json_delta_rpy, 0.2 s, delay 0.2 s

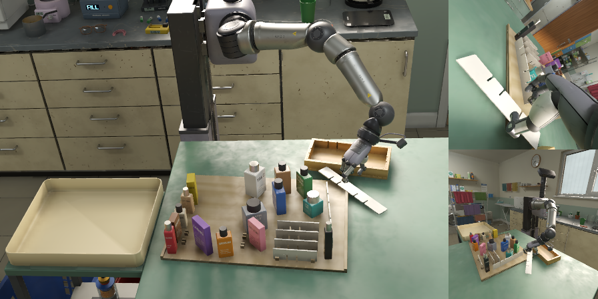R 416 -526 50, -14 0 -99, -67 -74 10, 30, tips 13 10 91, 13 68 91, 5 37 62, -8 34 55. Base. Camera 268 -1876 1102, -13 81 -57, 99 10 -8

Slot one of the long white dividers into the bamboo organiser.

{"arm": {"position": {"x": 0.3, "y": 0.0, "z": -0.6}}}
